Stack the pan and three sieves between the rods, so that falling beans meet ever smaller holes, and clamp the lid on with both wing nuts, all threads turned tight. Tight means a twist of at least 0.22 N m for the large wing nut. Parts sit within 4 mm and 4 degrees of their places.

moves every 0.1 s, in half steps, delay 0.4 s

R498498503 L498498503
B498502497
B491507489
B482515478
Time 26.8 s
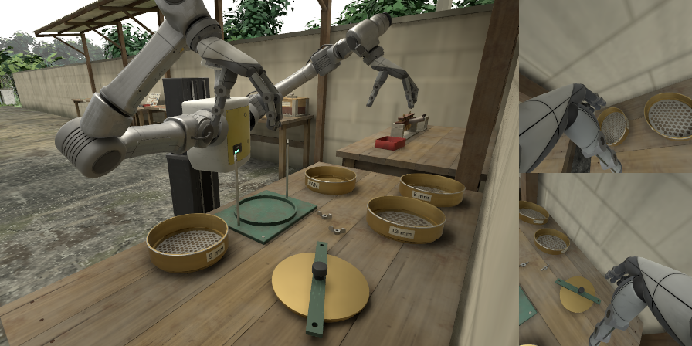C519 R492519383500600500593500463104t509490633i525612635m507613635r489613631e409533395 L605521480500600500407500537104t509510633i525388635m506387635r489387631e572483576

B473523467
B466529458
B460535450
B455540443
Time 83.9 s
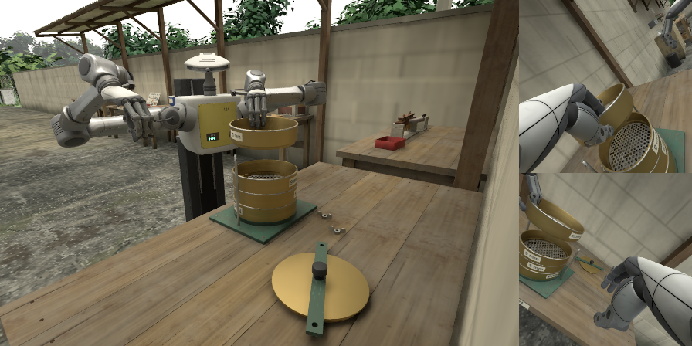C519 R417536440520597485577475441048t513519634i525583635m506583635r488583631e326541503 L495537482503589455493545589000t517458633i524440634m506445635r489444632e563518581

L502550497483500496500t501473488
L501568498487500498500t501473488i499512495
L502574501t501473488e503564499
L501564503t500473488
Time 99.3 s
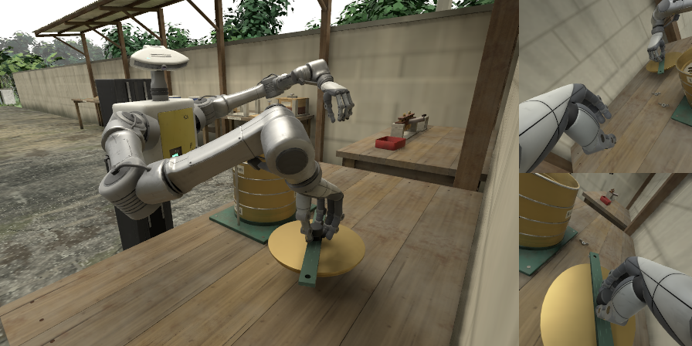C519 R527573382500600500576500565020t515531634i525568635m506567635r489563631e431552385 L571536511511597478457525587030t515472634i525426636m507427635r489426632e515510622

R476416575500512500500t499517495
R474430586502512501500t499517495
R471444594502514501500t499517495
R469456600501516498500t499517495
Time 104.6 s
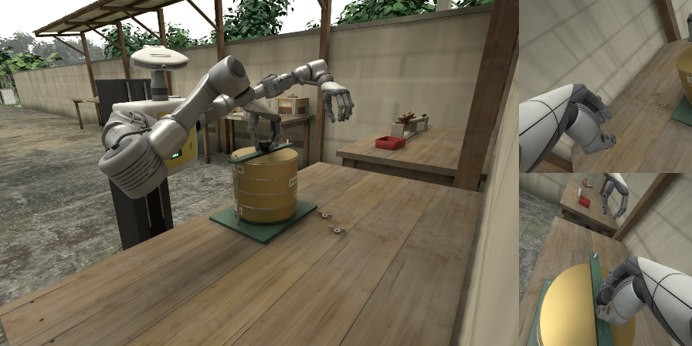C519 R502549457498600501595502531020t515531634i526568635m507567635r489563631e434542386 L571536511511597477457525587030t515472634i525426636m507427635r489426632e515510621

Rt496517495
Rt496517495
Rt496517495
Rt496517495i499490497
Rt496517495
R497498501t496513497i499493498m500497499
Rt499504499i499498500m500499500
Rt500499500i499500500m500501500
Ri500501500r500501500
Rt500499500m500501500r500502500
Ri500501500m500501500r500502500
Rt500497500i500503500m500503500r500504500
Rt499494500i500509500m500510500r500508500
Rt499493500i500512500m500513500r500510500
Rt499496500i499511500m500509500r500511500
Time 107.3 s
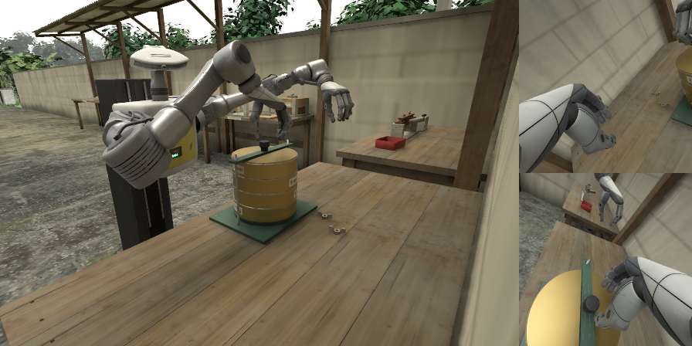C519 R509539453497600501592502540046t514521634i525585635m507581635r488582631e437536388 L571536511511597477457525587030t515472634i525426636m507427635r489426632e515510621

R569558455499470494500i500499500m500499500
R560572461498474496500t500508498i500495499m500498499r500499500
R554582466499478497500t500499500i501500500m500499500
R549588470499480497500t500505499i500497500m500498500
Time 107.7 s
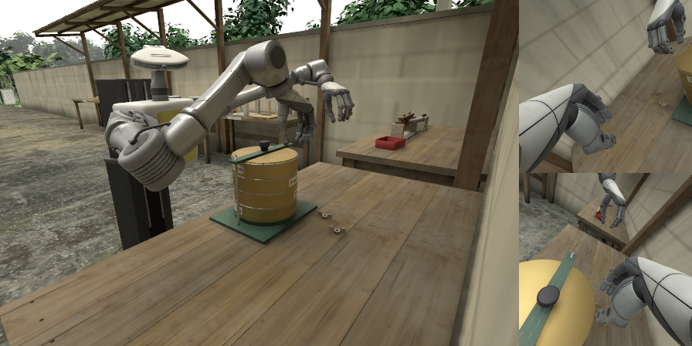C519 R527544442498600502579500562033t515526634i525576635m507575635r489575631e443541392 L571536511511597478457525587030t515472634i525426636m507427635r489426632e515510621

R546590471499480497500t499497501i500501501m500500501
R543590471499480497500
R542588473499482497500i500501500m500501500
R538588475499484497500t500499500
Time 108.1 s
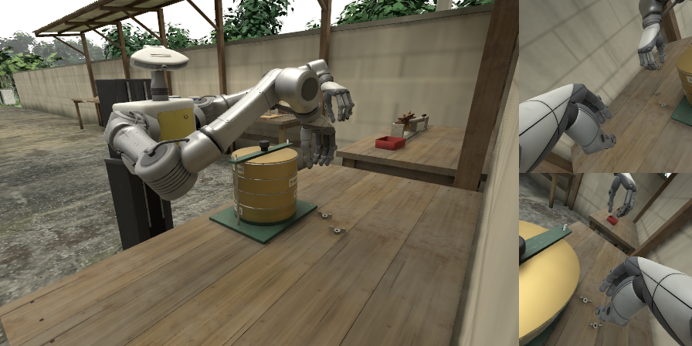C519 R539561434500600502566499575028t515529634i525573635m507573635r489575631e449549396 L571536511511597477457525587030t515472634i525426636m507427635r489426632e515510621

R533588479499486497500
R523578484498490499500
R514562490498494499500
R506540494498496499500
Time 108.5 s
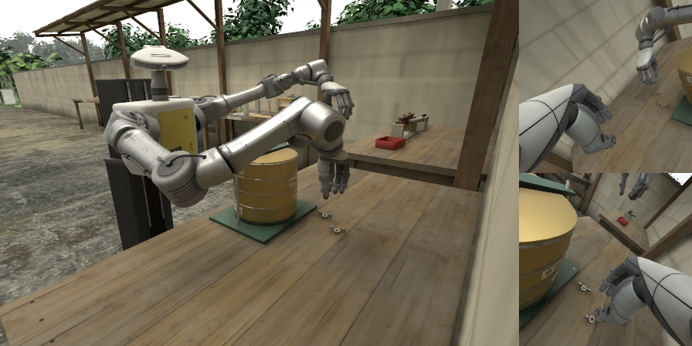C519 R549580428500600502555498583030t515528634i525573635m507574635r489575631e454555402 L571536511511597477457525587030t515472634i525426636m507427635r489426632e515510621

R501524498
R500508500
hold
hold
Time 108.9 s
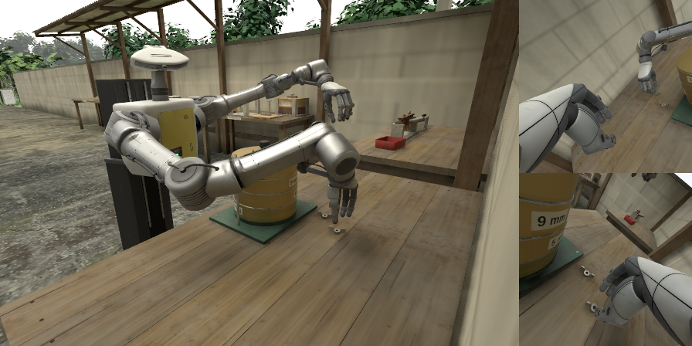C519 R553594425500600502550498586030t515528634i525573635m507574635r489575631e457560406 L571536511511597477457525587030t515472634i525426636m507427635r489426632e515510622

R497498501
hold
R497502501
R498506499
R498508499
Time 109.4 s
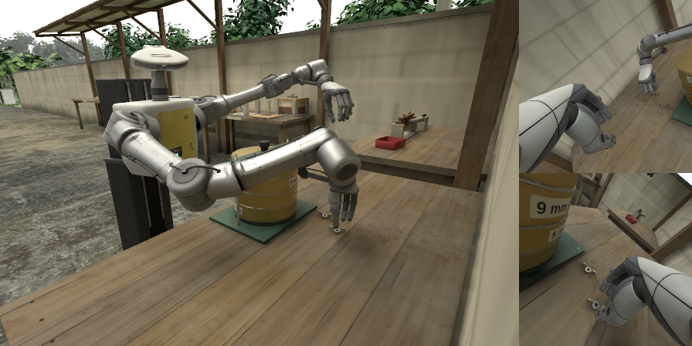C519 R553596425501600502550498587030t515528634i525573635m507574635r489575631e458560407 L571536511511597477457525587030t515472634i525426636m507427635r489426632e515510622

R497510501499500497500
R497510501
R497510501
R499508502
R497510501
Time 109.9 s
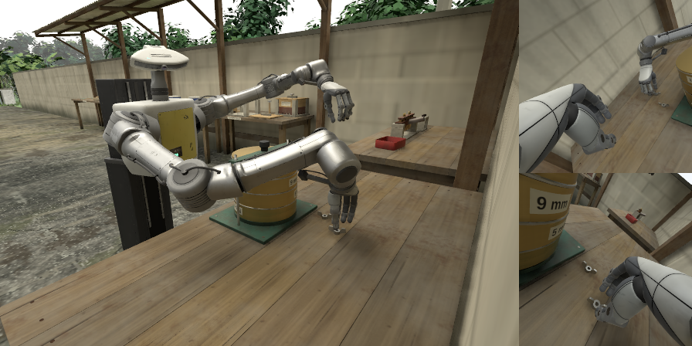C519 R554597425501600502550498587030t515528634i525573635m507574635r489575631e457562407 L571536511511597477457525587030t515472634i525426636m507427635r489426632e515510621

R497510501
R497510501
R497508501
R497508501
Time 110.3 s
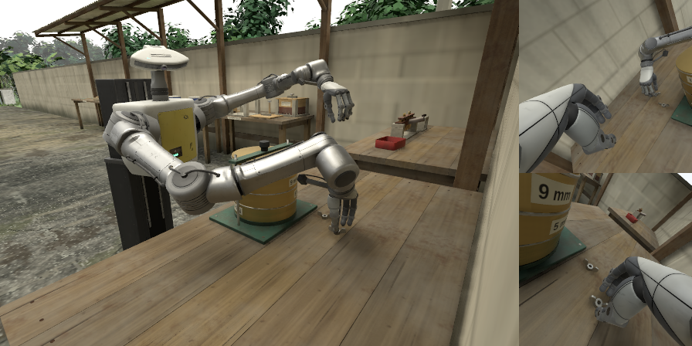C519 R554600425502600502550498587030t515528634i525573635m507574635r489575631e457563407 L571536511511597477457525587030t515472634i525426636m507427635r489426632e515510621

R499510502t500502500i500498500m500498500r500497500
R497508501t501505500i500495500m500495500r500495500
R497498501t501504500m500495500r500495500
Rt501505500i500495500m500495500r500495500
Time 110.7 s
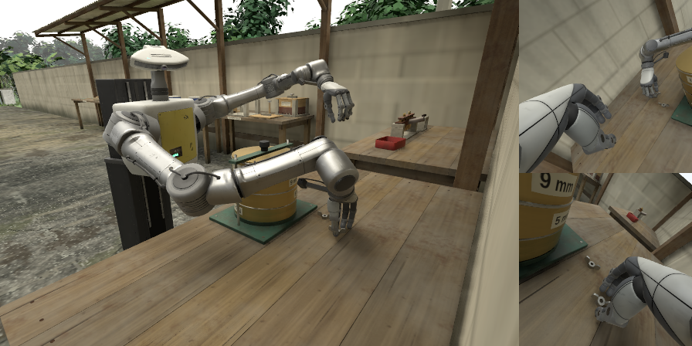C519 R554603425502600502550498587030t515528634i525573635m507574635r489575631e457564407 L571536511511597477457525587030t515472634i525426636m507427635r489426632e515510622

Rt501504500i500495500m500495500r500495500
Rt501504500i500495500m500495500r500495500
Rt501504500i500495500m500495500r500495500
Rt501504500i500495500m500495500r500495500
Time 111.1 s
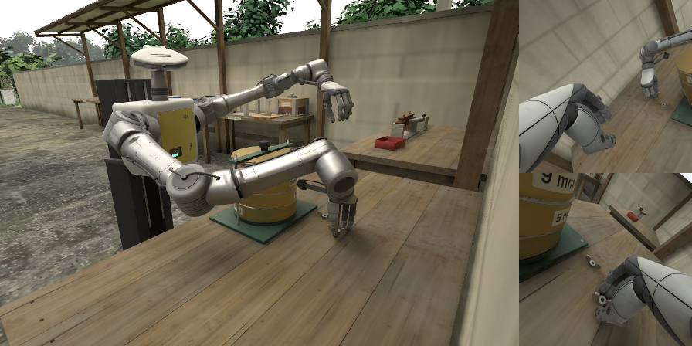C519 R554603425502600501550498587022t515531634i525569635m507569635r489569631e457564408 L571536511511597477457525587030t515472634i525426636m507427635r489426632e515510621

Rt501505500i500494500m500495500r500495500
Rt500500499i500500499m500494500r500495500
Rt500505499i499497499m500499499r500495500
Rt501510497i499495498
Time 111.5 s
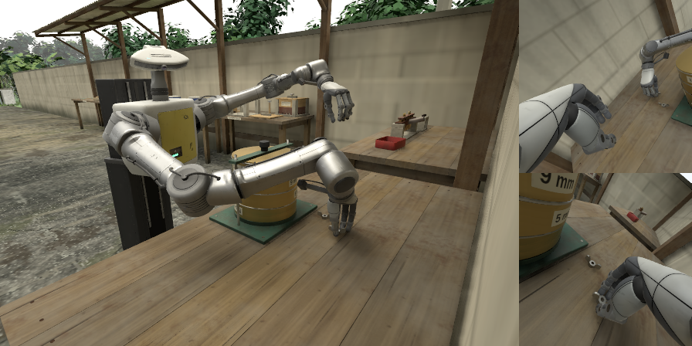C519 R554603425502600501550498587013t516534634i525563636m507563635r489563631e457564407 L571536511511597477457525587030t515472634i525426636m507427635r489426632e515510621

hold
Rt501510497i499495498m500499499r500498499
Rt501509498m500498499
Rt501508498
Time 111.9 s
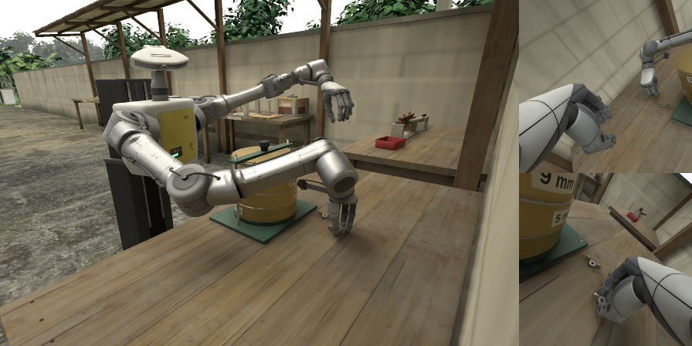C519 R554603425502600501550498587011t516534635i525562636m507560636r489557632e457564407 L571536511511597477457525587030t515472634i525426636m507427635r489426632e515510621

Rt501508498i499494498
hold
hold
R494486501
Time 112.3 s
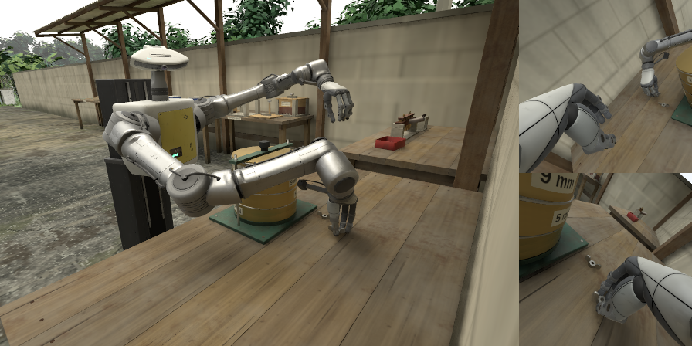C519 R554603425502600502550498587010t516536634i525562636m507561635r488557632e457564407 L571536511511597477457525587030t515472634i525426636m507427635r489426632e515510621

R490470501500502500500
R482444502500504500500
R472422503500504500500
R459410504500506500500t501509497
R449406504500510500500t501510497i498493498
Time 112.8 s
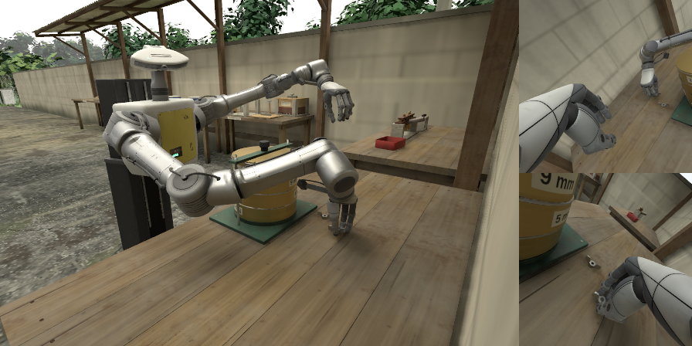C519 R553601425502600502550498586010t516535634i525562636m507561635r488557631e456564406 L571536511511597477457525587030t515472634i525426636m507427635r489426632e515510621

R442404504502512501500t501511497i498492497
R442406504502512501500t501512497m500498499
R442408504502510501500t501512497
R439408505502510501500t501512496e468458469
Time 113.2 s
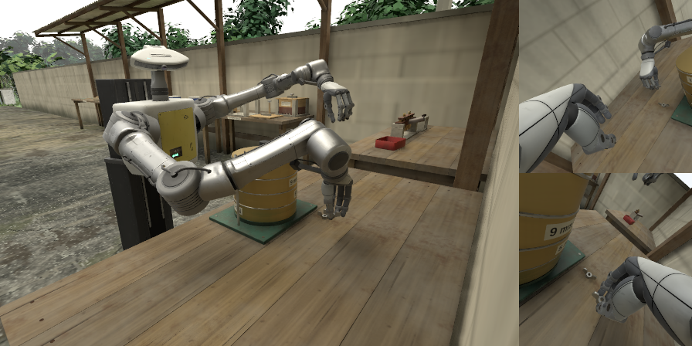C519 R547585426502600501554498584010t516536634i525562636m507561635r488557631e450559399 L571536511511597477457525587030t515472634i525426636m507427635r489426632e515510622

R436408505502512501500t500512496e467458471
R433410506502514501500t500511496
R423422506502514501500t500511497
R412436509502516501500t500511497
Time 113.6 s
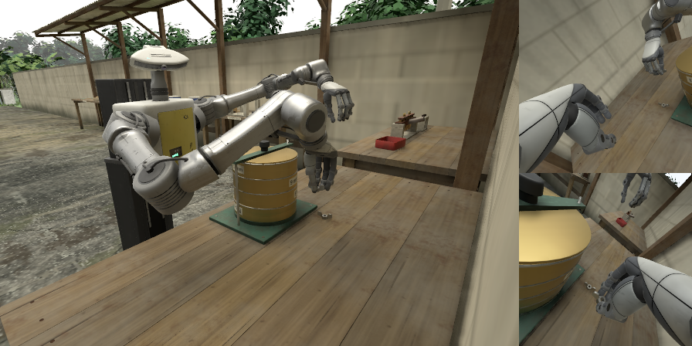C519 R535566427502600501561498579009t516536634i525562636m507561635r488556631e442552392 L571536511511597477457525587030t515472634i525426636m507427635r489426632e515510621

R402458509502520501500t500511497
R395472509501522503500t500511497
R392484510501520503500t500511497
R398492509502520501500t500512497
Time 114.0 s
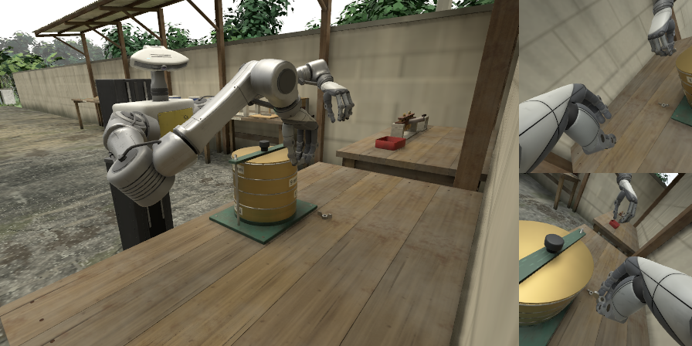C519 R520548428503600501569497573009t516536634i525562636m507561635r488556631e431545385 L571536511511597477457525587030t515472634i525426636m507427635r489426632e515510621

R411498508502516501500t500512497
R428500507502514504500t500511497r500498499
R451500505502510504500t500511496
R471500504502506501500t500512496
